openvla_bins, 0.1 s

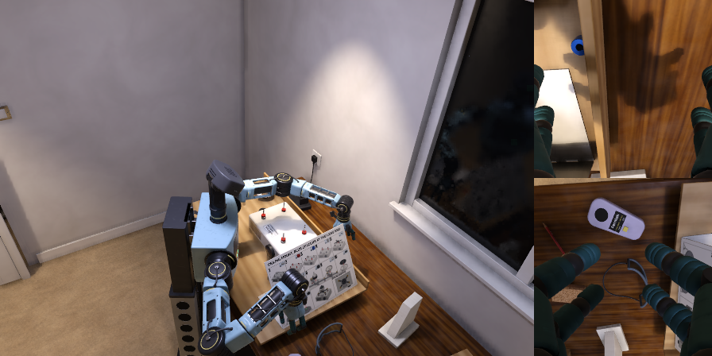R 82 505 1439, -2 80 60, -46 -54 71, 32, tips 19 -24 131, 19 24 131, -19 24 131, -19 -24 131. L 358 304 2020, 1 83 55, 86 -29 41, 112, tips 19 66 131, 19 -66 131, -19 -66 131, -19 66 131. Base. Camera 1607, 3 -80 -60

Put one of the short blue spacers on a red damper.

128 128 128 128 128 128 73 128 128 128 128 128 128 128 128 128 128 128 128 125 126 127 130 100 108 233 128 123 128 128 133 128 128 133 128 128 123 128 128 128 128
